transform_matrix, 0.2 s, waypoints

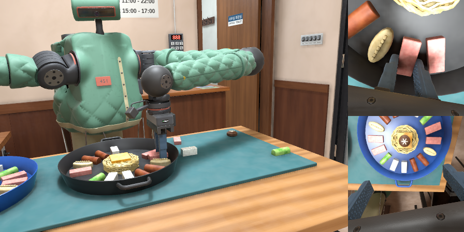R 535 -569 291, 0 0 -100, 0 -100 0, 110. L 685 -98 38, 0 0 -100, -97 25 0, 24. Base. Camera 1332 -498 313, -80 56 -22, 58 81 -5
right matrix: 1.000 0.000 -0.002 0.535 0.000 -1.000 0.000 -0.569 -0.002 0.000 -1.000 0.291; gripper: 0.110
left matrix: -0.253 -0.967 -0.002 0.685 -0.967 0.253 0.004 -0.098 -0.003 0.003 -1.000 0.038; gripper: 0.024
base: 0.000 0.000 0.000

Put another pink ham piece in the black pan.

left matrix: -0.253 -0.967 0.002 0.685 -0.967 0.253 -0.002 -0.098 0.001 -0.003 -1.000 0.031; gripper: 0.022
